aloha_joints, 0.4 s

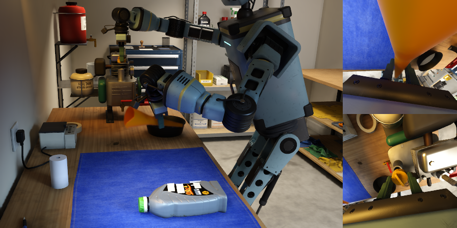R joints 117 19 -83 52 90 -103 -152, 630 -192 1106, -1 -1 -100, 10 -99 1, 40. L joints 53 53 -26 104 89 -100 52, 431 303 939, -11 -44 -89, 31 -87 39, 28. Torso joints 462. Base. Camera 413 1581 1353, -2 -96 -29, -100 1 2
[0.924, 0.932, -0.458, 1.817, 1.559, -1.750, 0.902, 0.25, 2.049, 0.331, -1.451, 0.909, 1.574, -1.791, -2.658, 0.36, 0.462, 0.000, 0.000, 0.000]

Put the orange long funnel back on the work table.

[0.783, 1.087, -0.440, 1.686, 1.590, -1.779, 0.891, 0.22, 2.049, 0.331, -1.451, 0.909, 1.574, -1.792, -2.657, 0.00, 0.462, 0.000, 0.000, 0.000]
